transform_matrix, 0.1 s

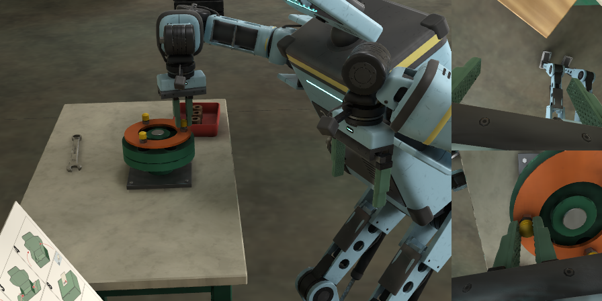R 439 -221 145, 0 -1 -100, 98 -18 0, 17. L 362 393 250, 0 0 -100, 0 -100 0, 110. Base. Camera 993 1224 817, -38 -82 -44, -90 43 -2
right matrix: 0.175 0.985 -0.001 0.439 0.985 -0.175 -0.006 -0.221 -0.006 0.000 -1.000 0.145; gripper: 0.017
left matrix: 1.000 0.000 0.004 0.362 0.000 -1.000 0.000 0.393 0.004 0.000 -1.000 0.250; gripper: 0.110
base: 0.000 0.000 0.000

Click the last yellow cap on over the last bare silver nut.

right matrix: 0.175 0.985 -0.001 0.439 0.985 -0.175 -0.006 -0.221 -0.006 0.000 -1.000 0.138; gripper: 0.000
